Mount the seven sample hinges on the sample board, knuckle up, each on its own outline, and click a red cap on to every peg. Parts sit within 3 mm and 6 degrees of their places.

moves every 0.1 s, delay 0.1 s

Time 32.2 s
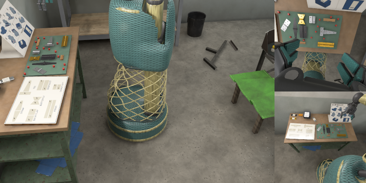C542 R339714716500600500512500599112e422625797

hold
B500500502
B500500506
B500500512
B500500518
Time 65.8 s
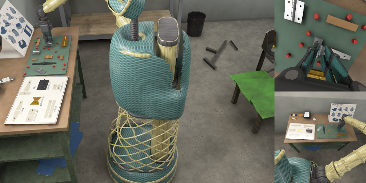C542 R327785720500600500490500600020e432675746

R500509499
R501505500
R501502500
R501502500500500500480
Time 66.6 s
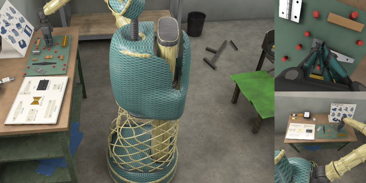C542 R327789720500600500490500600009e430676746

hold
R500492500e504500502
R500482497e506496501
R499474483
R498473466
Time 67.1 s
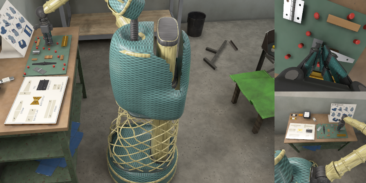C542 R327785719500600500490500600009e432676747

R497482449500501500500e487482480
R497493439e480484476
R497499435500501500500e475485471
R497500433e474486468
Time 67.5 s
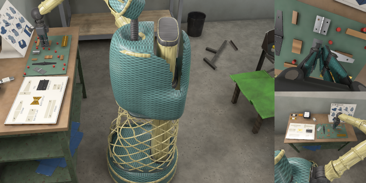C542 R326778697500600501491499600009e427668738

R497499433499501500500e474487467
R497499433499502500500e474488465
R497500434e473490463
R497500434e474491461
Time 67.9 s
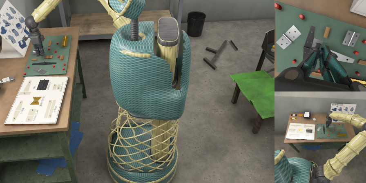C542 R325778667500600501493499600009e415661723

R497499433499501500500e475492459
R497500433e475494457
R496500434500501500500e476495456
R496500435e477496456
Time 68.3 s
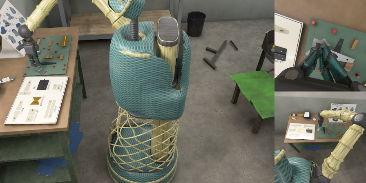C542 R323779638500600501495499600009e404658704

R497499437499501501500e480498457
R497499441499502501500e483499459
R498500446e484501461
R497500451e486502464
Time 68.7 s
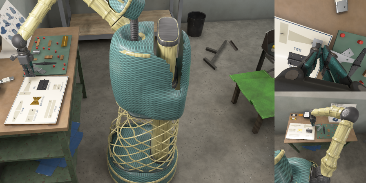C542 R322779612500600501497499600009e395656685

R497500456e489503468
R498500461499501500500e490503471
R499501466e491503475
R499503471e492504478
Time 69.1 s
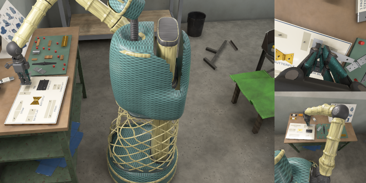C542 R321779593500600500498500600009e389657670

R499506478e494505482
R499507484e494506487
R500508492e495505493
R500507498e497504497
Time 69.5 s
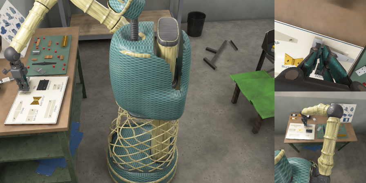C542 R321782584500600500498500600009e386659661

R500504500e499502499
Re499501500
hold
hold
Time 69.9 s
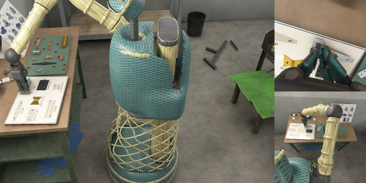C542 R320783584500600500498500600009e386660661

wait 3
R500500501
hold
hold
R501499500
hold
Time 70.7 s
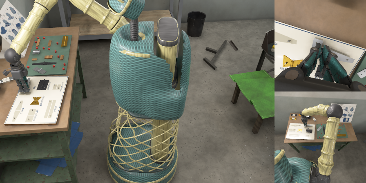C542 R320784584500600500498500600009e386661661

R500501500
R500505500
R500507500
R500507500
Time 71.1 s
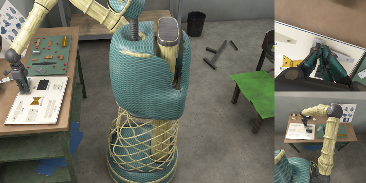C542 R320784584500600500498500600009e385661661

R500507500
R500507500
R500507500
R501505500
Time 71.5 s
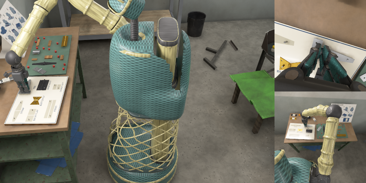C542 R320788584500600500498500600009e384662660

R501503500
hold
hold
R500501499501501500511
